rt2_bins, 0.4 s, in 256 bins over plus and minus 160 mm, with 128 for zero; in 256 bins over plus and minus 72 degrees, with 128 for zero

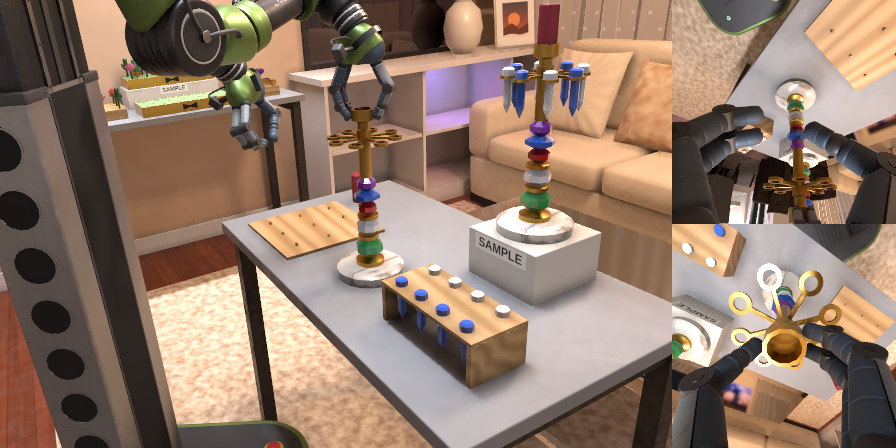R 408 146 329, -1 0 -100, -90 44 0, 38, tips 0 -29 145, 12 27 147, -12 26 147. L 219 181 268, 31 -14 -94, 42 91 0, 36, tips 0 27 129, 12 -26 131, -12 -26 131. Base. Camera 379 -888 538, -3 92 -39, 100 1 -7

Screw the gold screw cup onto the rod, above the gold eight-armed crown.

0 128 128 128 128 128 209 183 128 131 128 128 124 127 128 124 127 128 128 128 128 128 128 181 128 128 128 128 128 128 128 128 128 128 128 128
